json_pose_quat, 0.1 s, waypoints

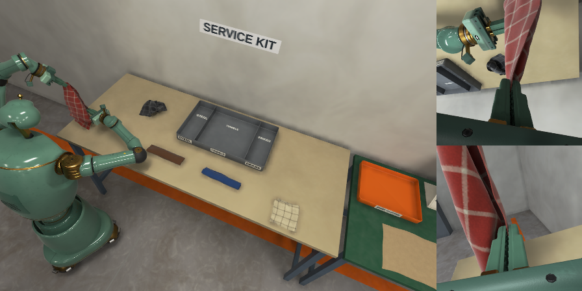R 524 -5 143, 17 98 -4, 98 -17 -1, 2. L 481 35 364, 44 -36 -82, 64 77 1, 2. Base. Camera -287 -1095 1287, 60 17 -78, 35 -93 7
{"right": {"position": [0.524, -0.005, 0.143], "rotation": [0.450, -0.555, -0.459, -0.528], "gripper": 0.002}, "left": {"position": [0.481, 0.035, 0.364], "rotation": [0.282, 0.327, 0.896, -0.097], "gripper": 0.002}, "base": [0.000, 0.000, 0.000]}

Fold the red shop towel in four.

{"right": {"position": [0.525, -0.006, 0.143], "rotation": [0.449, -0.554, -0.462, -0.528], "gripper": 0.000}, "left": {"rotation": [0.283, 0.334, 0.894, -0.098], "gripper": 0.000}}
